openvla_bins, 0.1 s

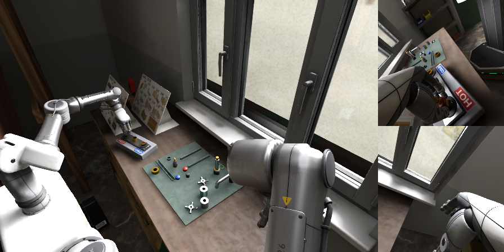R 218 196 513, 5 82 58, 96 -20 20, 104, tips 9 -10 133, 25 112 135, 7 113 135, -11 113 131. L -401 38 1420, 6 81 58, -71 -38 60, 17, tips 16 -33 134, 26 -65 135, 7 -68 135, -11 -46 60. Base. Camera 1690, -5 -82 -57

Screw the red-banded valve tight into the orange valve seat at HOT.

128 128 128 128 128 128 255 128 128 128 128 128 128 128 128 128 128 128 128 128 128 128 129 151 144 5 128 128 128 128 128 128 128 128 128 128 128 128 128 128 128
